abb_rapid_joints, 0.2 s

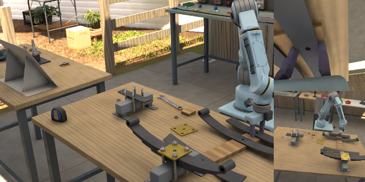R joints -21 26 25 125 -30 37 -33, 360 266 28, 0 1 -100, -100 10 0, 44. Torso joints 475. Camera 1645 1115 824, -57 -73 -37, -77 64 -7
MoveAbsJ [-21.2,26.4,25.2,125.0,-30.0,37.3,-32.6], vmax, fine, tool0;
g_MoveTo 44.0;
Set_torso [474.9];

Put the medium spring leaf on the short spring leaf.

MoveAbsJ [-20.8,25.7,25.7,124.9,-29.7,38.2,-33.3], vmax, fine, tool0;
g_MoveTo 34.1;
